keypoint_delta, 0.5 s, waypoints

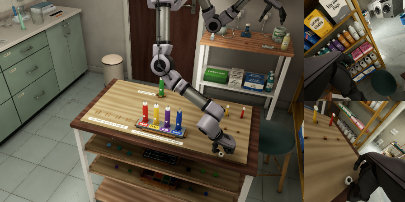R 336 910 870, 1 100 1, 99 -1 17, 21, tips 16 22 108, 23 71 109, 5 44 74, -11 40 66, -27 38 59. L 683 492 1490, 0 100 0, -94 0 34, 96, tips 15 12 123, 26 -105 124, 5 -106 125, -16 -106 122, -40 -102 103. Base. Camera 953, 0 58 82, 100 0 0

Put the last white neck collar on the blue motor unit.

R500514501493499496502500498t500501500i500499500m500500500r500500500l501500499 L500500500500500500500500500 B500500500
